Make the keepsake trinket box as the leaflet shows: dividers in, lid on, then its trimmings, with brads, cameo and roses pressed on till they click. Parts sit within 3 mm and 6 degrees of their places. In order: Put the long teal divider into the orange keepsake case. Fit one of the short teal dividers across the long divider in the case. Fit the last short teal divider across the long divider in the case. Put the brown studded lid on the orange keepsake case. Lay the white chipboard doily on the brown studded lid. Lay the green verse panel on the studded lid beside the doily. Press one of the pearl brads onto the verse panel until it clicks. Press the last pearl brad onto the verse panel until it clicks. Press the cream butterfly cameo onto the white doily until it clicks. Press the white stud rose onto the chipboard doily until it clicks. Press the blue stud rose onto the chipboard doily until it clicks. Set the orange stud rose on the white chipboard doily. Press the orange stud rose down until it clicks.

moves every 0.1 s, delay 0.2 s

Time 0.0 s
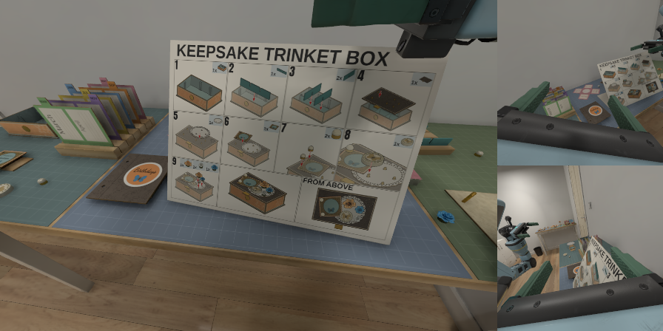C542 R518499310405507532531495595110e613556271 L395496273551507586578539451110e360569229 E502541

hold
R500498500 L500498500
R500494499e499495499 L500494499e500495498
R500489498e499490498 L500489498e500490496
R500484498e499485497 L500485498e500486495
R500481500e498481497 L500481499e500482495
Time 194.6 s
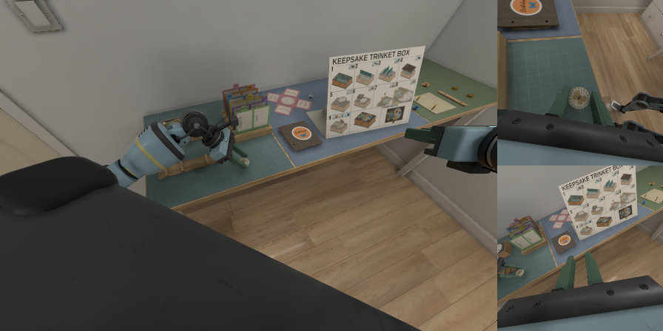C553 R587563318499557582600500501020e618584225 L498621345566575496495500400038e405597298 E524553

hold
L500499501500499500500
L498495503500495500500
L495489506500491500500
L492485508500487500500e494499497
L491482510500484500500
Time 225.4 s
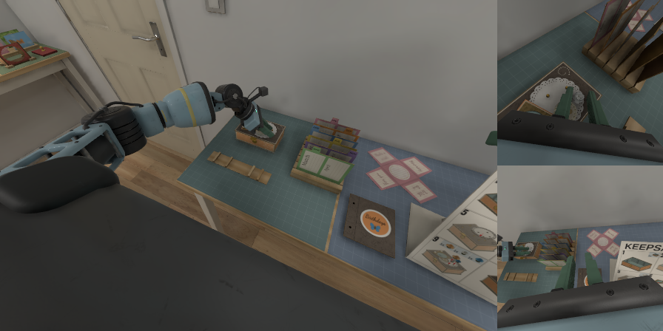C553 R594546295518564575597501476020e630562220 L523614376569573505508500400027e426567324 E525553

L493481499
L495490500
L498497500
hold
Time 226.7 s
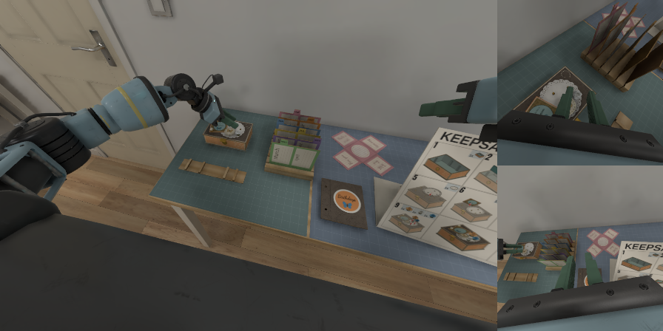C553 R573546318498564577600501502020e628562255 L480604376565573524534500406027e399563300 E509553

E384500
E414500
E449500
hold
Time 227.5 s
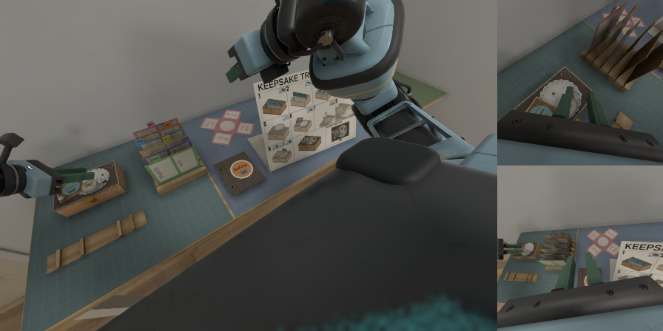C553 R493546343446564554571501570020e576562336 L385604321531573561589500455027e379563210 E466553

hold
R506501509500497500500e518496496
R513502519500495499504e536492492
R523504525499494499500e546493486
R531506526499494499503
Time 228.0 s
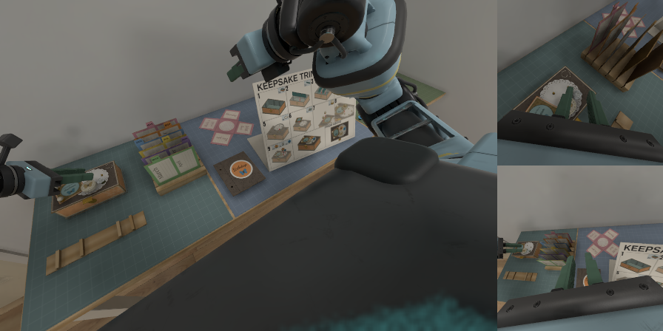C553 R494546346444564553569500572020e579561335 L385604321531573562589500455027e379563210 E466553

R539509525499494498500
R544510523499495498504
R544508521499495498500
R541508519499496498504
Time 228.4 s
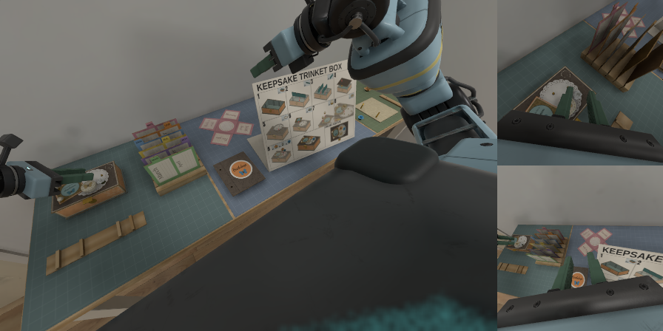C553 R508550357442567546562500578031e600558327 L385605321531573562589500455027e379563210 E466553

R535507516499496498500
R529506514499496498500e533437463
R527505513499497499500e521445468
R531505515499498499504
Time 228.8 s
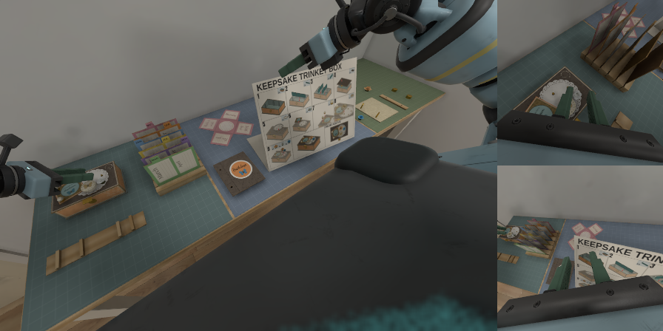C553 R524553364440569541557500582035e621543312 L385604321531573562589500455027e378563210 E466553

R539507518499497498500
R545510521499496498503
R547509522499496498500
R547510522498497498500
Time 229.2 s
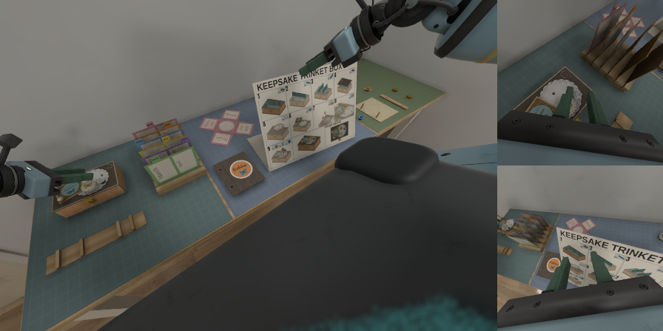C553 R539556372440571537553500585042e628525300 L385604321531573562589500455027e379563210 E466553

R547510522498501497500
R547508522499505498500
R548507522499509498500
R549506523499513499503
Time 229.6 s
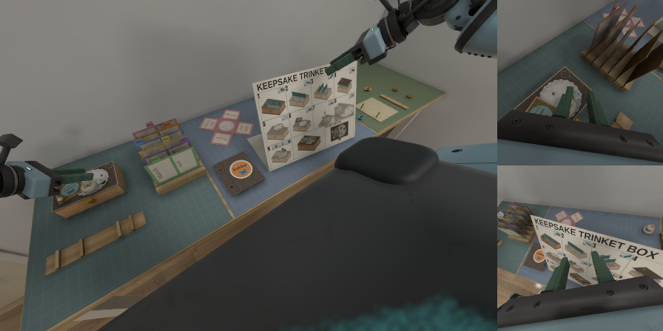C553 R560559382442573535552501585042e630524296 L385604321531573562589500455027e379563210 E466553

R550505523500516499500
R550505523500517499500
R550505523499518499500
R550505523499518499500e499503503
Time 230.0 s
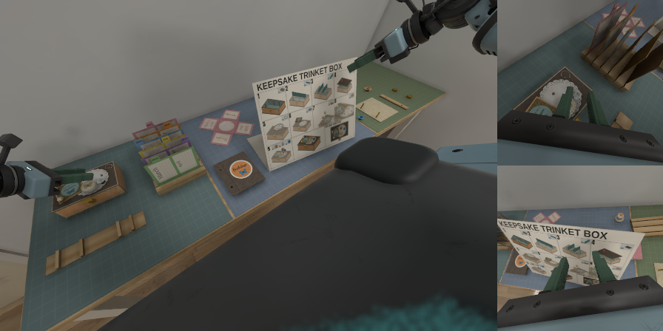C553 R581562392450574545568501573045e631522293 L385604321531573562589500455027e379563210 E466553

R550505523500517499500
R550505523500517499500
R549505522499517499500
R546509520499516499500
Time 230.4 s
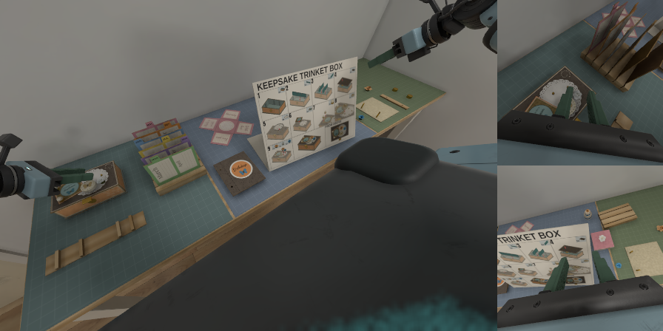C553 R603564402464575555585501553045e631522294 L385604321531573561589500455027e379563210 E466553

R539516518500515499500
R531525514501513499500
R521536509501511500500
R513544505501509500500
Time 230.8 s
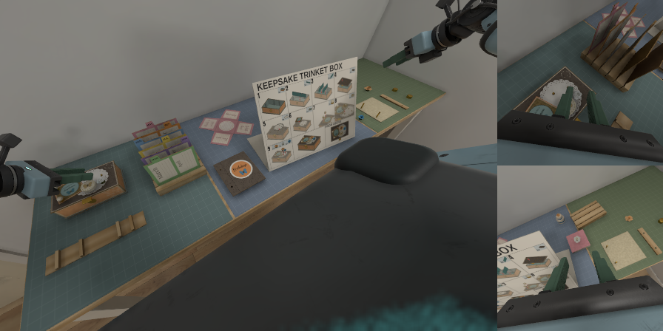C553 R622569411478576561595501532045e629526299 L385604321531573562589500455027e379563210 E466553

R508549503501507500500
R505551502501507500500
R505551502502507500500
R504551502502507500500
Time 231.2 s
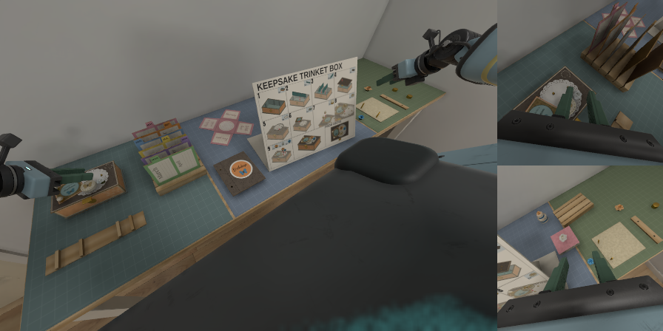C553 R627589413486575565598501520045e628530302 L385604321531573562589500455027e379563210 E466553

R505550502501506500500
R505547501501506500500
R504539501501505499500
R503528500501504499500
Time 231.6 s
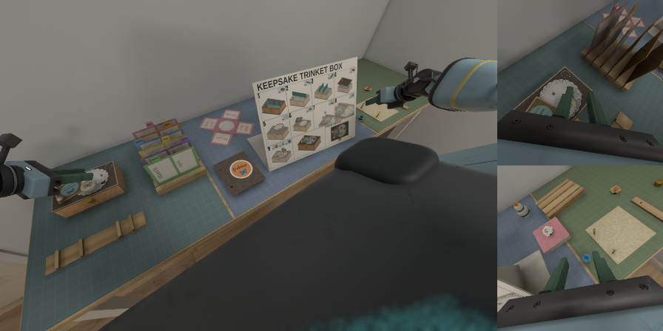C553 R629611414492574567599501510045e626538306 L385604321531573561589500455027e379563210 E466553

R502514500500502500500
hold
hold
hold
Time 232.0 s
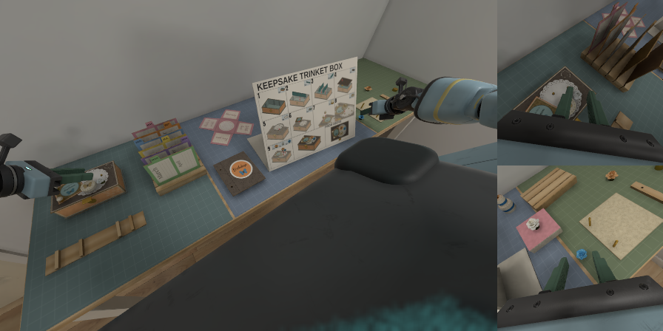C553 R630621414496573568600501505045e624545308 L385604321531573561589500455027e379563210 E466553

R499505505
R499510510
R499514513
R500514513
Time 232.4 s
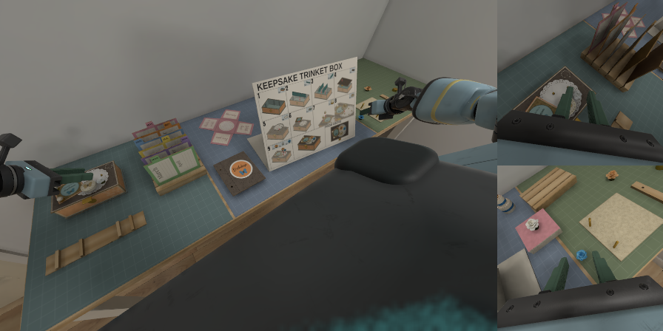C553 R630622415496573568600501505045e623546309 L385604321531573562589500455027e379563210 E466553

R500514510
R500512506
R500509503
R500506502
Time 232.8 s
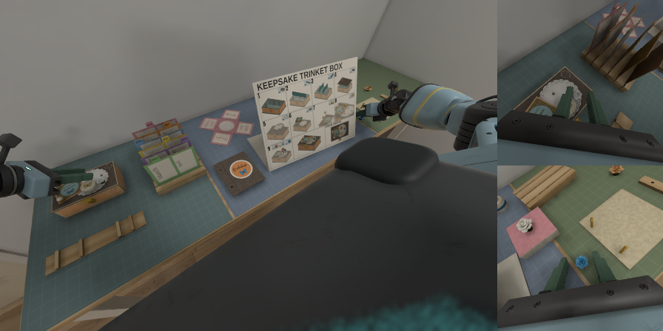C553 R630628420496573568600501505045e618556313 L385604321531573561589500455027e379563210 E466553

R500503501
hold
hold
R500500500500501500460
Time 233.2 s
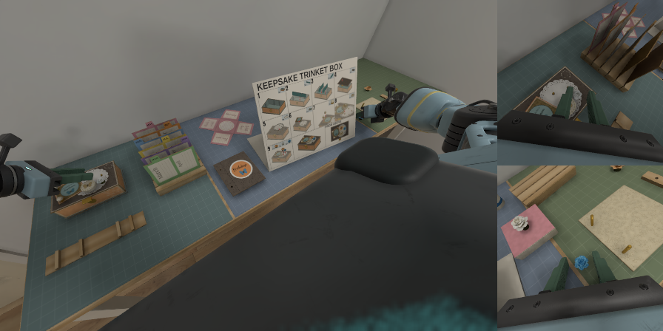C553 R630630421496573568600501505045e616560315 L385604321531573561589500455027e379563210 E466553

R500500500499500500460
R500500500500500500462
hold
R500500499500500500500
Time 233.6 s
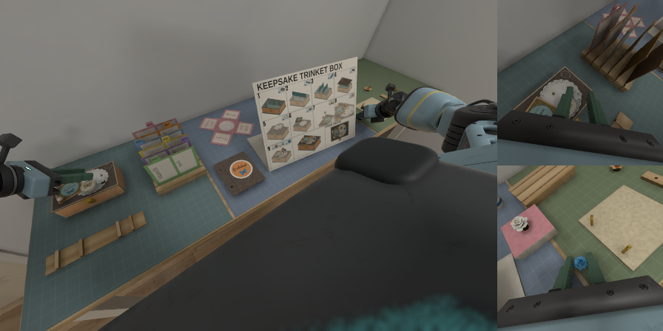C553 R630630421496574568600501505024e616560315 L385604321531573562589500455027e379563210 E466553

R501496500
R501492500
R500487500
R499485500
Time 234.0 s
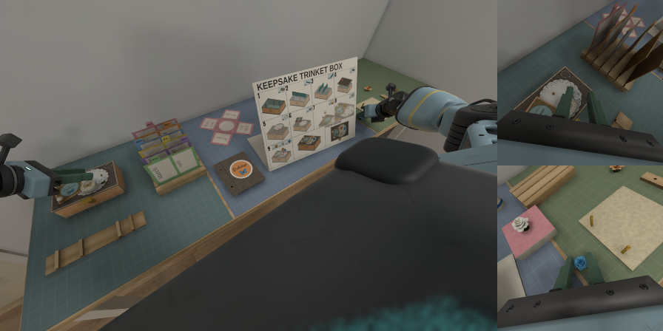C553 R630629421496573568600501505023e616559314 L385604321531573561589500455027e379563210 E466553

R500484500
R500486500
hold
R500498500
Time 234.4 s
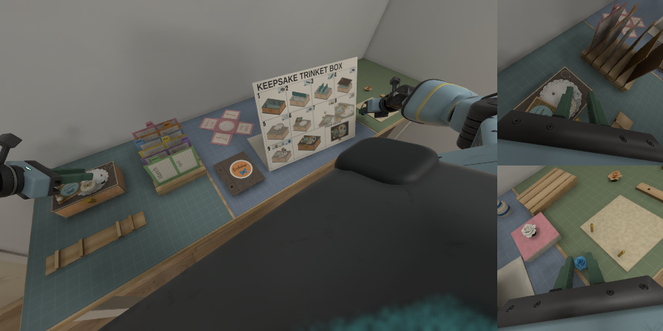C553 R630623421496573568600501505023e619555313 L385604321531573562589500455027e379563210 E466553

hold
hold
R499487502
R499472503500499500500
R500460504
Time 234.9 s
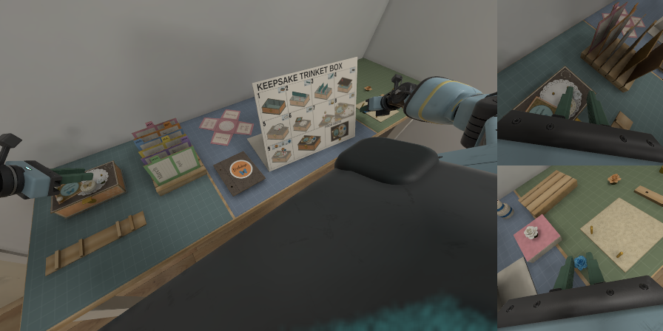C553 R630622421496573568600501505023e619553313 L385604321531573561589500455027e379563210 E466553

R499454504500499500500
R499449505500499500500
R499447505500498500500
R499447506
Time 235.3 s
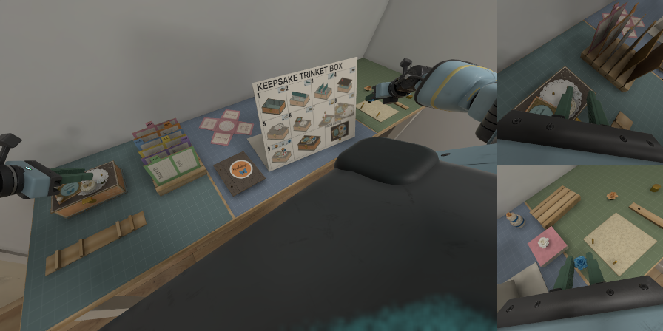C553 R630606423495573568600501506023e622547311 L385604321531573562589500455027e379563210 E466553

R500447506501499500500
R499448505501499500500
R498448505
R496451506500499500500e486498515
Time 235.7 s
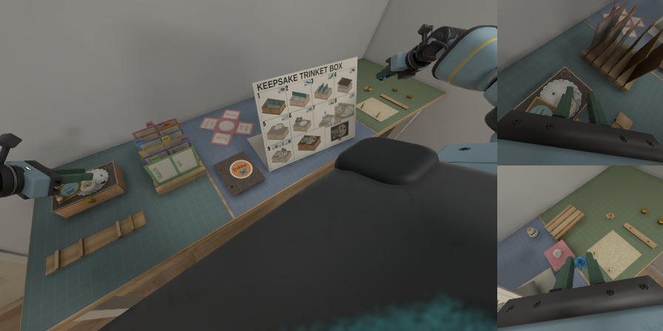C553 R629582425494573568600500508023e622543311 L385604321531573561589500455027e379563210 E466553

R493455506
R484463506500501500500
R473475506501503500500
R462485506501504500500
